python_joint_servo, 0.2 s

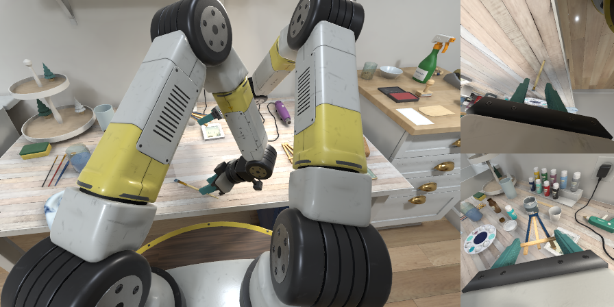R joints 10 49 10 92 74 26 55, 780 -27 907, 49 61 -62, 78 -63 0, 83. L joints -32 56 13 118 101 -63 168, 496 -2 804, 39 58 -72, -83 56 0, 40. Camera -51 -12 1411, 76 -10 -65, -13 -99 0
right.servo_j([0.178, 0.860, 0.177, 1.614, 1.293, 0.462, 0.967])
right.gripper.move(0.083)
left.servo_j([-0.555, 0.980, 0.219, 2.060, 1.770, -1.103, 2.937])
left.gripper.move(0.040)

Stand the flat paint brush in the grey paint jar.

right.gripper.move(0.073)
left.servo_j([-0.531, 1.013, 0.205, 2.056, 1.719, -1.085, 2.962])
